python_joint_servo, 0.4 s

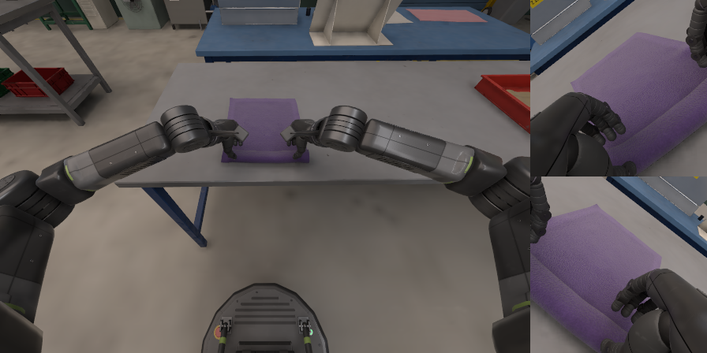R joints 82 41 -78 112 43 -67 65, 551 -87 43, 10 15 -98, 97 19 13, 35, tips 15 22 124, 21 72 125, 4 73 125, -13 70 122, -28 72 109. L joints 75 40 -69 112 42 -71 61, 549 88 44, 10 -15 -98, -97 19 -13, 34, tips 15 -23 124, 21 -73 125, 4 -72 125, -13 -73 121, -28 -75 109. Torso joints 192. Base. Head 0 46. Camera 148 0 464, 58 0 -81, 0 -100 0
right.servo_j([1.435, 0.718, -1.357, 1.951, 0.758, -1.172, 1.140])
right.gripper.move(0.035)
right.move_thumb(0.015, 0.022, 0.124)
right.move_index(0.021, 0.072, 0.125)
right.move_middle(0.004, 0.073, 0.125)
right.move_ring(-0.013, 0.070, 0.122)
right.move_little(-0.028, 0.072, 0.109)
left.servo_j([1.313, 0.696, -1.203, 1.958, 0.727, -1.246, 1.064])
left.gripper.move(0.034)
left.move_thumb(0.015, -0.023, 0.124)
left.move_index(0.021, -0.073, 0.125)
left.move_middle(0.004, -0.072, 0.125)
left.move_ring(-0.013, -0.073, 0.121)
left.move_little(-0.028, -0.075, 0.109)
torso.move(0.192)
base.move(0.000, 0.000, 0.000)
head.move(-0.001, 0.799)

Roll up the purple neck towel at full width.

right.servo_j([1.327, 0.771, -1.402, 2.115, 0.389, -1.157, 1.301])
right.gripper.move(0.025)
right.move_thumb(0.015, 0.027, 0.124)
right.move_index(0.021, 0.066, 0.125)
right.move_middle(0.004, 0.068, 0.125)
right.move_ring(-0.013, 0.067, 0.122)
right.move_little(-0.028, 0.068, 0.109)
left.servo_j([1.187, 0.750, -1.241, 2.123, 0.373, -1.202, 1.199])
left.gripper.move(0.025)
left.move_thumb(0.015, -0.027, 0.124)
left.move_index(0.021, -0.067, 0.125)
left.move_middle(0.004, -0.067, 0.125)
left.move_ring(-0.013, -0.066, 0.121)
left.move_little(-0.028, -0.069, 0.109)
